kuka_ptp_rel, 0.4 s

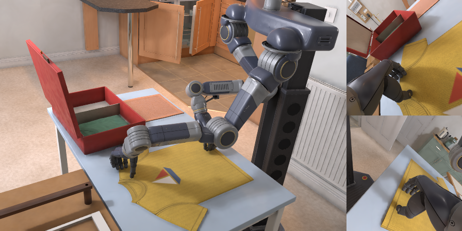R joints -107 49 106 103 -13 -102 -112, 238 74 21, 0 0 -100, -36 93 0, 44, tips 15 17 124, 21 77 125, 4 77 125, -12 78 122, -27 80 109. L joints 15 43 -4 49 39 -86 -81, 585 209 16, 0 0 -100, -36 93 0, 45, tips 15 -17 125, 21 -76 125, 4 -76 125, -12 -77 122, -27 -80 109. Torso joints 583. Base. Camera 654 1175 776, -20 -86 -48, -98 19 6

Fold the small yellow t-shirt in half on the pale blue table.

R: PTP_REL {A1 -0.11, A2 -0.23, A3 0.35, A4 -0.20, A5 0.27, A6 0.25, A7 -0.17}
R: GRIP(44.6)
L: PTP_REL {A1 -0.01, A2 0.10, A3 0.00, A4 0.02, A5 -0.01, A6 -0.10, A7 0.08}
L: GRIP(45.6)
L: SET_middle({middle_x -0.4, middle_y -0.8, middle_z 1.1})
